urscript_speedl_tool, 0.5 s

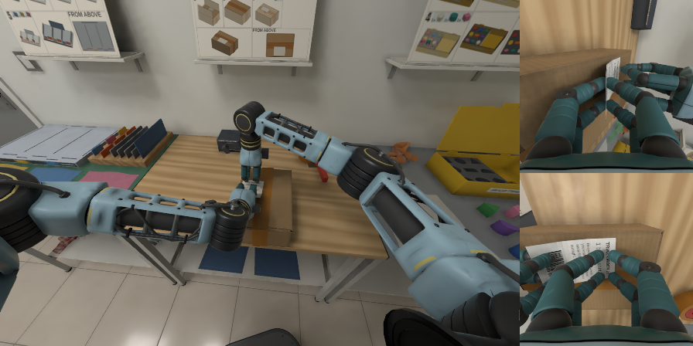R -26 427 434, 0 100 0, 13 0 99, 4, tips 19 -10 131, 19 10 131, -19 10 131, -19 -10 131. L -36 426 352, 10 57 81, 7 -82 57, 0, tips 19 5 130, 19 -6 130, -19 -5 130, -19 6 130. Base. Head -14 43. Camera 563, 0 68 73, 100 0 0

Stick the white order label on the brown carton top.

speedl(in_tool([0.000, -0.004, 0.008, 0.00, 0.00, 0.00]), a=5) # right
rq_move(244) # right
set_thumb([0.000, 0.000, 0.000]) # right
set_index([0.000, 0.000, 0.000]) # right
set_middle([0.000, 0.000, 0.000]) # right
set_ring([0.000, 0.000, 0.000]) # right
speedl(in_tool([0.000, 0.000, 0.000, 0.00, 0.00, 0.00]), a=5) # left
rq_move(255) # left
set_thumb([0.000, 0.000, 0.000]) # left
set_index([0.000, 0.000, 0.000]) # left
set_middle([0.000, 0.000, 0.000]) # left
set_ring([0.000, 0.000, 0.000]) # left
set_base([0.000, 0.000, 0.000])
set_head([0.00, 0.00])
